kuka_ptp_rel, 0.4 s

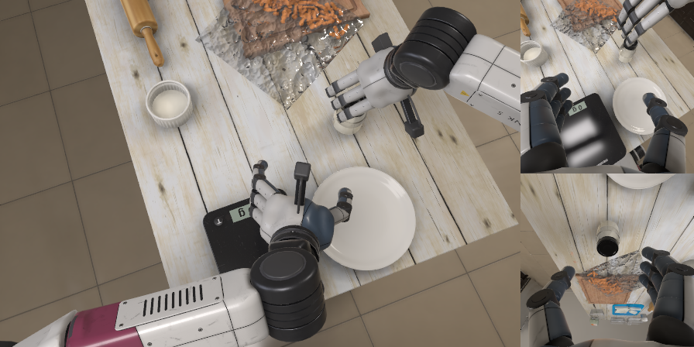R joints 155 35 49 84 116 72 121, 692 -269 167, 31 -2 -95, -8 100 -5, 99, tips 0 -59 145, 23 58 147, 0 58 147, -23 58 147. L joints 137 17 92 112 78 72 -19, 562 -91 198, 60 -37 -71, -51 -86 1, 110, tips 0 65 145, 23 -63 146, 0 -63 146, -23 -62 147. Torso joints 119. Camera 407 28 830, 30 -10 -95, -35 -94 -1

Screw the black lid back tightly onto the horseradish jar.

R: PTP_REL {A1 4.52, A2 8.44, A3 3.70, A4 15.49, A5 -14.03, A6 -4.11, A7 3.65}
R: GRIP(100.0)
L: PTP_REL {A1 0.01, A2 -0.04, A3 0.00, A4 0.01, A5 0.00, A6 0.02, A7 0.05}
L: GRIP(110.4)
